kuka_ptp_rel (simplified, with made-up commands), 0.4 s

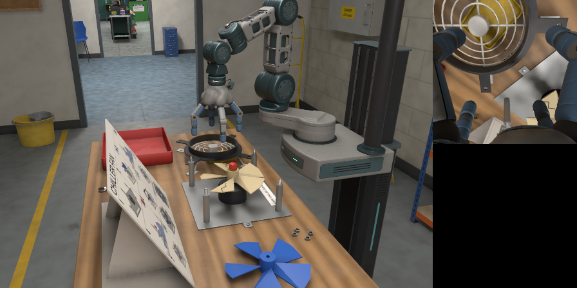R joints 47 -67 -9 130 0 59 -70, 417 -33 144, 0 0 -100, 0 100 0, 135, tips 0 -76 157, 78 0 158, 0 78 158, -79 0 157. Torso joints 597. Base. Camera 723 1159 597, -23 -90 -38, -97 25 -1

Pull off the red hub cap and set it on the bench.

PTP_REL {A1 -6.53, A2 -1.61, A3 0.38, A4 -2.39, A5 0.02, A6 2.01, A7 8.12}
GRIP(101.4)
SET_thumb({thumb_x 0.0, thumb_y 15.2, thumb_z 0.0})
SET_index({index_x -12.7, index_y 0.0, index_z 0.0})
SET_middle({middle_x 0.0, middle_y -13.1, middle_z 0.0})
SET_ring({ring_x 14.5, ring_y 0.0, ring_z -0.1})
